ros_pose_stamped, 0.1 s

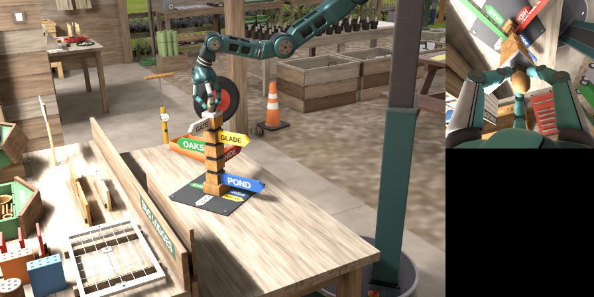R 577 289 381, -21 6 -98, -98 -5 21, 30, tips 0 -23 151, 20 11 151, -21 12 152. Base. Camera -89 1878 892, 34 -86 -38, -94 -35 -5
pose: {position: {x: 0.5773, y: 0.2888, z: 0.3805}, orientation: {x: 0.717, y: -0.688, z: -0.097, w: 0.053}}
gripper: {position: 0.0304}
thumb: {thumb_x: 0.0000, thumb_y: -0.0230, thumb_z: 0.1513}
index: {index_x: 0.0199, index_y: 0.0115, index_z: 0.1513}
middle: {middle_x: -0.0213, middle_y: 0.0123, middle_z: 0.1516}
base: {forward: 0.0000, left: 0.0000, turn_left: 0.000}

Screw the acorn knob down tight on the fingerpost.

pose: {position: {x: 0.5768, y: 0.2878, z: 0.3804}, orientation: {x: 0.562, y: -0.820, z: -0.103, w: 0.035}}
gripper: {position: 0.0147}
thumb: {thumb_x: 0.0000, thumb_y: -0.0037, thumb_z: 0.1418}
index: {index_x: -0.0047, index_y: -0.0023, index_z: 0.1366}
middle: {middle_x: 0.0048, middle_y: -0.0032, middle_z: 0.1358}
